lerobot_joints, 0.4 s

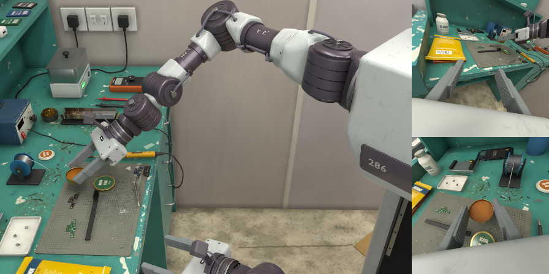R joints 98 105 -128 102 -2 -16 -91, 455 -656 54, 80 -26 -54, -30 -95 1, 49. L joints 31 -2 -57 89 -24 -19 -150, 466 -313 66, 28 -94 -21, -96 -29 0, 68. Torso joints 615. Camera 791 173 780, -55 -58 -60, -72 69 -1
{"right_j1.pos": 97.8, "right_j2.pos": 104.7, "right_j3.pos": -127.9, "right_j4.pos": 102.1, "right_j5.pos": -1.9, "right_j6.pos": -16.1, "right_j7.pos": -90.5, "right_grip.pos": 47, "left_j1.pos": 31.0, "left_j2.pos": -1.9, "left_j3.pos": -57.1, "left_j4.pos": 89.4, "left_j5.pos": -24.0, "left_j6.pos": -19.3, "left_j7.pos": -149.7, "left_grip.pos": 65, "t1.pos": 615.0}

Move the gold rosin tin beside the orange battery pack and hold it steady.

{"right_j1.pos": 94.0, "right_j2.pos": 104.5, "right_j3.pos": -119.7, "right_j4.pos": 113.6, "right_j5.pos": -7.4, "right_j6.pos": -13.5, "right_j7.pos": -95.8, "right_grip.pos": 38, "left_j1.pos": 31.0, "left_j2.pos": -1.9, "left_j3.pos": -57.1, "left_j4.pos": 89.3, "left_j5.pos": -24.0, "left_j6.pos": -19.4, "left_j7.pos": -149.7, "left_grip.pos": 65, "t1.pos": 614.7}
